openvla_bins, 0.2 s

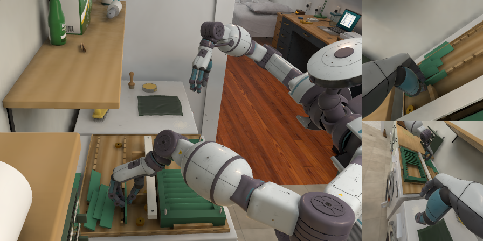R 86 -156 1608, -7 87 48, -48 39 -78, 56, tips 21 19 153, 34 96 154, 9 96 155. L -175 248 1136, -15 88 46, 98 8 17, 0, tips 21 -48 153, 29 -68 155, 5 -68 154. Base. Camera 825, 7 -87 -48

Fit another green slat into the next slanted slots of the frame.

128 128 128 128 128 128 121 128 128 128 128 128 128 128 128 128 129 114 121 128 128 128 0 128 128 128 128 128 128 128 128 128 128 128 128
